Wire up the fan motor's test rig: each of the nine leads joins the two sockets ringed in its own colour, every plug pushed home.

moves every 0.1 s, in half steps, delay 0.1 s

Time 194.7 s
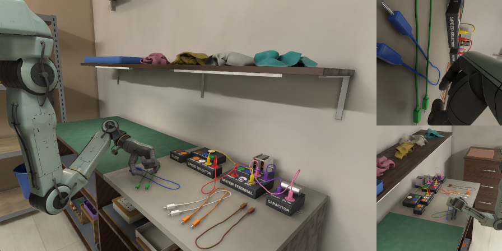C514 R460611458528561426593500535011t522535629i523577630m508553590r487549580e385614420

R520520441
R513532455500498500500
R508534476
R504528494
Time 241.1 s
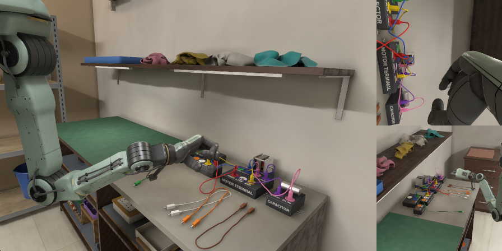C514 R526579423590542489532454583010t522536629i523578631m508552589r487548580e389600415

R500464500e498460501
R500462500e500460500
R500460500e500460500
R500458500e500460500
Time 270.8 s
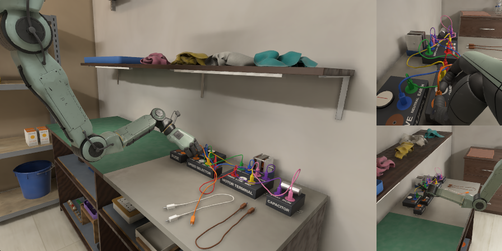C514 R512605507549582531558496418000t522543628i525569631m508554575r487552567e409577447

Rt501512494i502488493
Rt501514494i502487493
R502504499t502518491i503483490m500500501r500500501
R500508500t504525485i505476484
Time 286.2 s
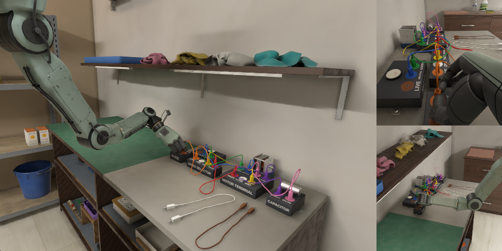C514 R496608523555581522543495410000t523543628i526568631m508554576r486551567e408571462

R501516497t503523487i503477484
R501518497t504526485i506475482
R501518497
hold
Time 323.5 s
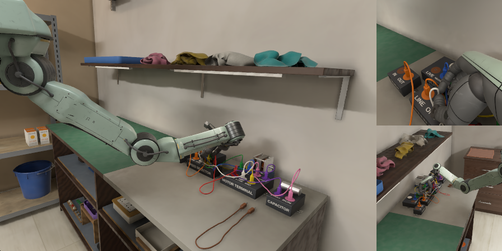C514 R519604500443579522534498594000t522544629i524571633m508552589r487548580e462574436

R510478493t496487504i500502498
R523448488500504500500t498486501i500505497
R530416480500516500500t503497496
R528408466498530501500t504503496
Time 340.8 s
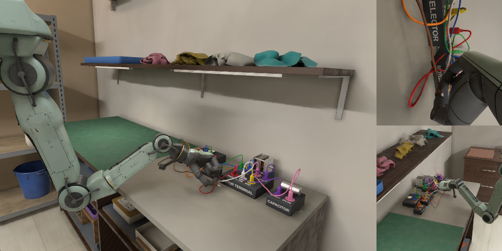C514 R528610448557567453569492572000t521542628i525568631m508553577r486550569e406611424

R494450568539544498500t503510496i502490495r500501499
R494456568541546497500t502512495i502488494
R494460568544548498500t503514494i503487493
R493466566546548497500t503515492i503485491
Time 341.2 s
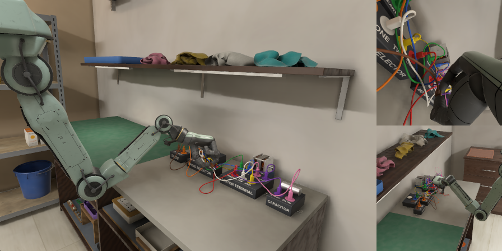C514 R526599464543580458588474540000t521542629i524568631m508554575r486552567e415607435

R494470568546550497500
R494472568548552498500
R491474567548552498500
R491480567547552499500
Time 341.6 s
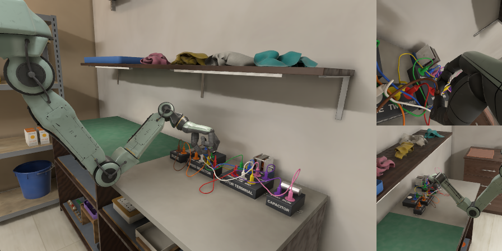C514 R524592479532592475594466493000t522543629i529567631m508554575r486552567e423600448

R491482567548552498500
R492486569547552496500
R490490570546550497500
R490494570547548499500
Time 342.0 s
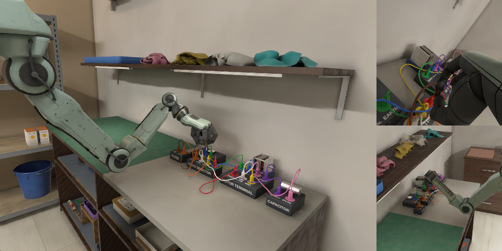C514 R522589495528596498580475446000t522543629i529567631m508554575r486552567e429592460

R491500572544548498500
R489508572542546499500
R488520571540542500500
R488536571539540498500
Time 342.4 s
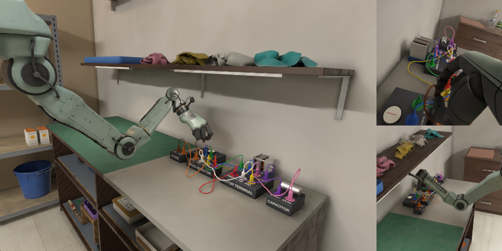C514 R520589512533593519554498416000t522543629i529567631m508554575r486552567e432583471

R491548563535538498500
R494560541529530499500
R496556522520518499500
R497532508
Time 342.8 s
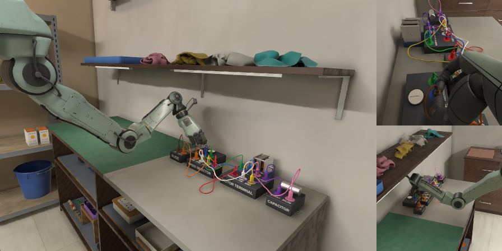C514 R518599526541585531529521406000t522543629i529567631m508554575r486552567e432579475

Rt502514493i499486492
R501498497500500500500t501513494i498488493
R501500497t501509496i497492496
Rt501507496i496493496
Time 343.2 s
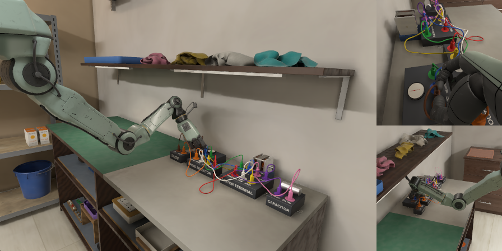C514 R518603527543584533526524406000t522543629i530567631m508554575r486552567e431580474

hold
hold
hold
R497500504494500492500
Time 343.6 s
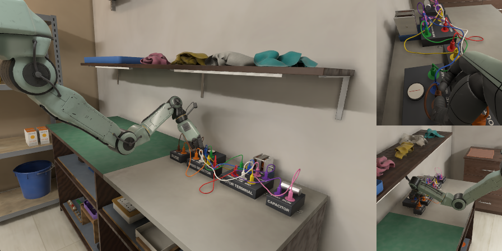C514 R518603527543584533526524406000t521542629i524568631m508554575r486552567e431580474

R496500506487500484500
R495502507484502481500t502509497i502491496
R493502508480502479500t502508497i501492496
R495504507480502479500t502510496i502491495
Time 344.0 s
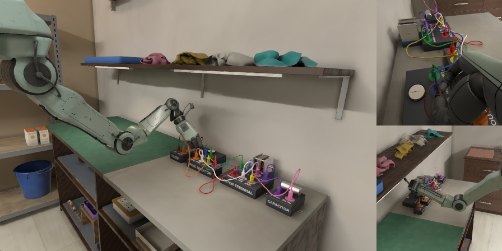C514 R518603528550582526527514405000t521542629i524568631m508554575r486552567e428581476

R495504507485500483500t502509496
R497504504493500490500t502511495i502490494
R498506501t503512495i502489494
R500506500499500498500t503511495i502490494
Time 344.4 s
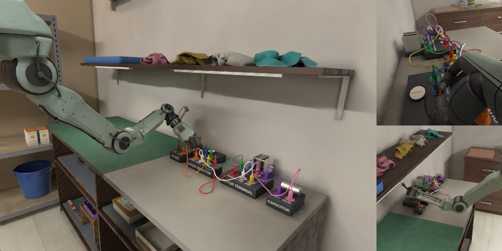C514 R517604529560578517528500404000t521542629i525568631m508554575r486552567e425582478

R500508500t502508497i501492496
R500510500
R500508500
R500506500
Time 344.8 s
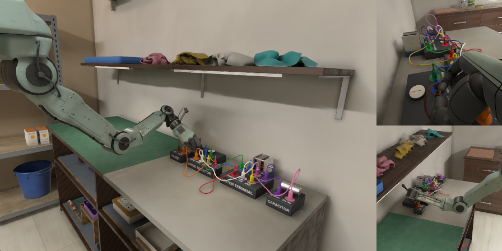C514 R517605529561577517528499404000t521542629i524568632m508554575r486552567e424582478

Rt502510496i502491495
Rt502511495i502489494
Rt502513494i502488493
Rt503514493i503487492
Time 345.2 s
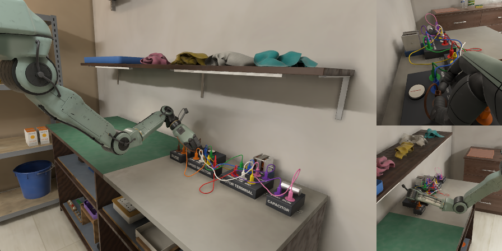C514 R517606529561577517528499404000t521542629i524568632m508554575r486552567e424582477

Rt503515492i503485491
Rt503516492
Rt502514493i500487492
Rt501509496i498492495
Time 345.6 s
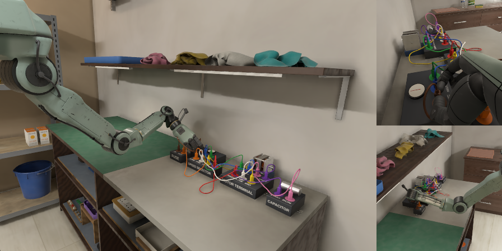C514 R517606529561578517528499404000t522542629i529567631m508554575r486552567e424582478

Rt502511495i499490494
Rt503512494i502488493
Rt503517492i502484491m500500501r500500501
R500506500t504524486i504477485
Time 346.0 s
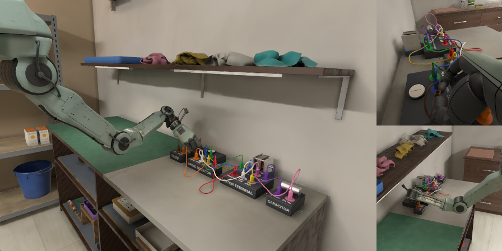C514 R517606529561577517528499404000t521543629i526568631m508554575r486552567e424582478

R500512500501500497500t505527483i504474481
R502514499
R502516499
R502516499
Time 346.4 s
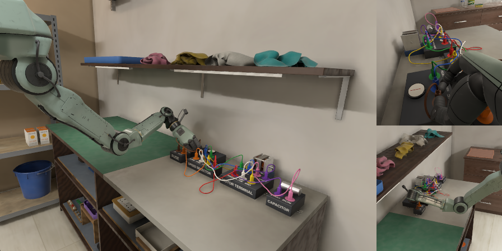C514 R517607529562577517528499404000t521543629i525568631m508554576r486552568e424583477

R502518499
R502520499
R502522499
hold
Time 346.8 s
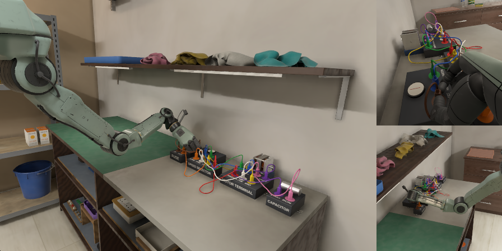C514 R517608529562577517528499404000t522543629i525568632m508554576r486552568e424583477

hold
hold
hold
hold
hold
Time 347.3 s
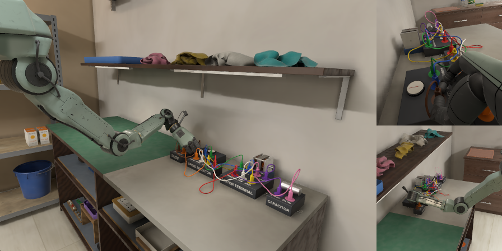C514 R517609529562577517528499404000t522543629i525568632m508554576r486552568e424583477

hold
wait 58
R503504501i505474481
R501500502t504523487i504479486m500499502r500499502
Rt502509495i501493494m500498508r500497507
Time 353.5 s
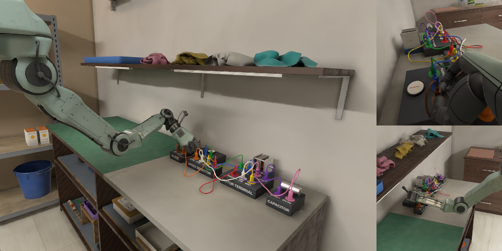C514 R517609529562577517528499404000t522543629i525568632m508554576r486552568e424583477

Rt501498499i499503498m500500509r500499508
Rt501497500i499505499m500501509r500499507
Rt500496501i499505500m500500506r500499506
Rt500497501i499504500m500499504
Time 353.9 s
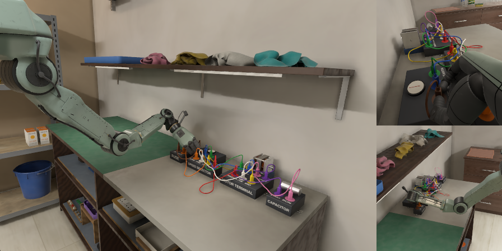C514 R517609529562577517528499404003t522541628i524572630m508553586r487550576e424583477

R502498499t500497501i500501500m500500502
R502490499m500500501
R501482502i500499500
R501480502
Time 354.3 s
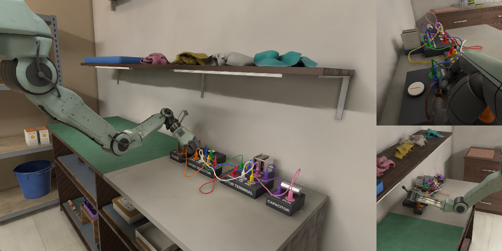C514 R518608529562577517528499404006t522538629i524574631m508553589r487548580e424583477

R503480501t500501499
R503478501
R503480501
Rt500501500
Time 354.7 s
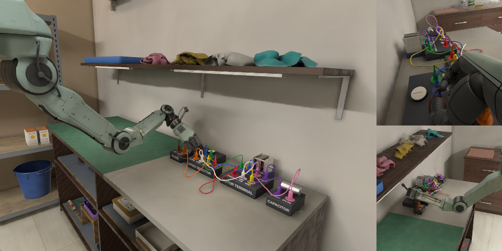C514 R518603529562577517528499404005t522539629i524574630m508552589r487548580e425582478

R500496500
Ri500498500
R500500500t500504500i501495500
hold
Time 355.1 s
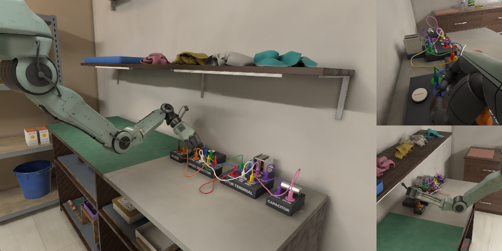C514 R518602529562577517528499404004t522539629i524573631m508552589r487548580e425581478

Rt500504500
Rt500501499i500498499
Rt501508496i501491496m500500498r500500498
Rt500501500i500499500m500500501r500500501
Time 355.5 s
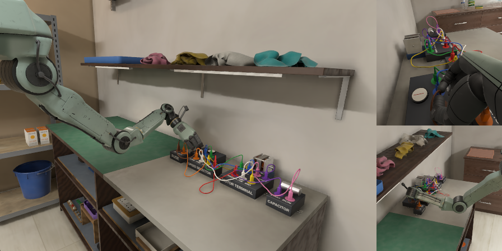C514 R518602529562577517528499404000t522543628i525568630m508552589r487548580e425581478

Rt501504499i501496499m500500499r500500499
Rt501507497i501493497m500500496r500500496
R500506500t501505498i501495498m500500496r500500496
R500514500t500501500i500499500m500500496r500500496
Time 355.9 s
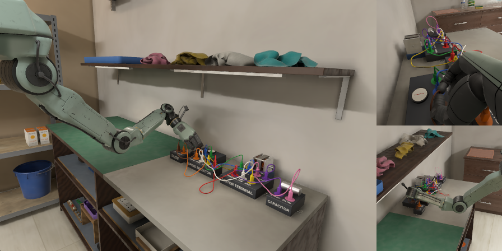C514 R518602529562577517528499404000t523545628i525566630m508553586r487548577e425581478

R499520498t500500501m500500496r500500497
R499522498i500500501m500500497r500501498
R499522498m500500501r500501500
R499528498m500500503r500500502
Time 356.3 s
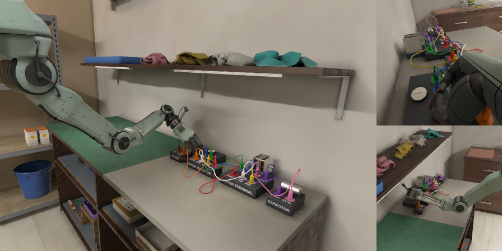C514 R518603529562576518528500404000t524545628i525566630m508552582r487549573e425582478

R502532499m500500504r500500503
R502536499r500500503
R499532498t497500501
R499534498t497501500i499499500
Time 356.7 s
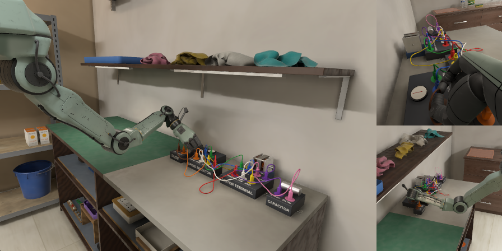C514 R518605529563576518528500404000t525545628i525566630m508552586r487549577e425582478

R499536498t497502500m500500498r500500498
Rt498503500i500498500m500500497r500500497
Rt498505499i501496499m500500496r500500497
Rt498508498i501493498m500500496r500500497
R497532499t498509497i501492497r500500497
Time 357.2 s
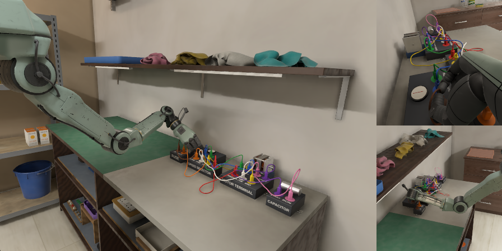C514 R518605529563576518528500404000t525545627i525566629m508552583r487549574e425582478

R500516500t497507499i500495499m500500501r500500499
R501504502t497502501i500500501m500500505r500499504
R503500501t497498501i499504501m500500504r500499507
R499498498t497497501i499504501r500500507
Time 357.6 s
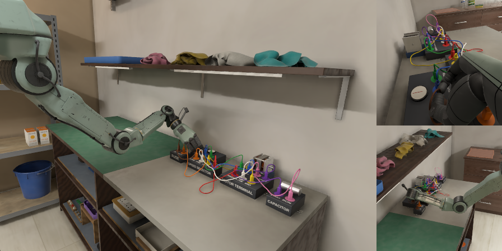C514 R518605529562577517528499404000t525546628i525566630m508552583r487549573e425582478

R487474496t497492501i498508500m500500503
R474444493498496501500t498489501i499509500
R469414491487482502500t500489501i499510500
R469404487475468504500t501490501i499510500m500500502
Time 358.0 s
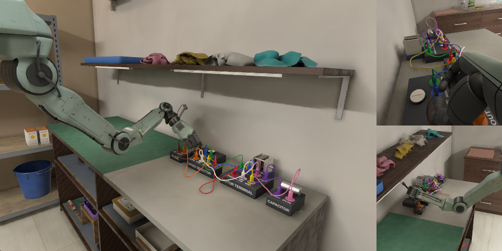C514 R516598528561577518529499404006t522539629i524574630m508552587r487549580e424583478

R467424474470460506500t501490500i499510500
R466450463467458505500t499490501i498511501
R463466458464456504500t497489507i498511507
R459476454462452505500t496489513i497509512
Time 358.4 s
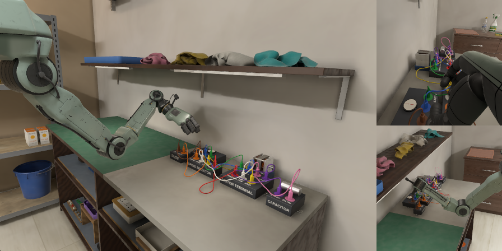C514 R508582523553583517555482418025t522526629i522587630m508552589r487549580e419588474

R457484450461450506500t498489516i498511517
R456486448461450506500t503489512i499509512
R453492445461450506500t502492507i500507507
R445502440461448506500i500504502
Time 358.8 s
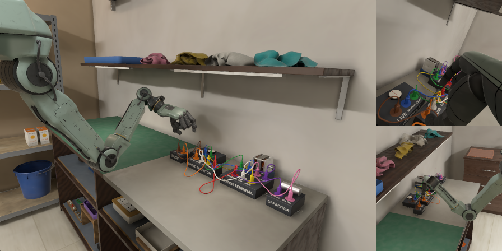C514 R498577512543590510581466453047t520511646i519602648m508552589r487549580e413597463

R444514441463454507500t499498501
R452528448473468504500
R467530465486482503500t499499500
R487516487495492503500
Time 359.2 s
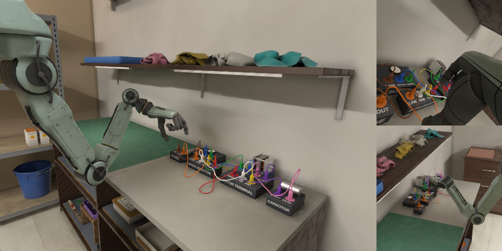C514 R486580499538592500592462492053t520507649i519606650m508552589r487549580e406605450

R497504499
R501502502498500501500
hold
R500500500
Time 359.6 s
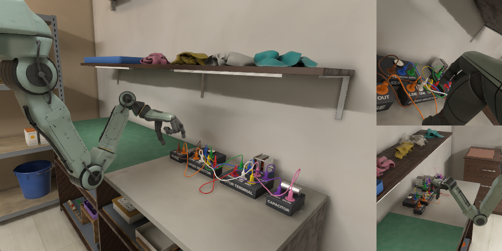C514 R484582497537593499593463497054t520506649i519606650m508552589r487549580e404606448

hold
hold
hold
hold
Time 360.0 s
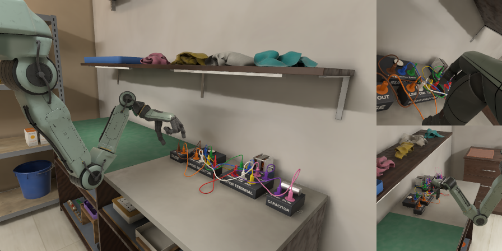C514 R484582497537593499593463497054t520506649i519606650m508552589r487549580e404606448

hold
hold
hold
hold
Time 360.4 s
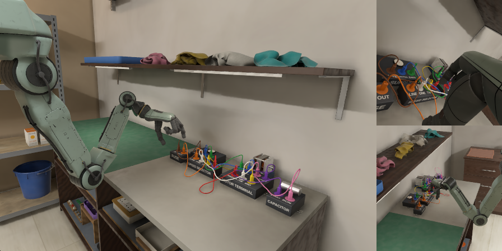C514 R484582497537593499593463497054t520506649i519606650m508552589r487549580e404606448

done
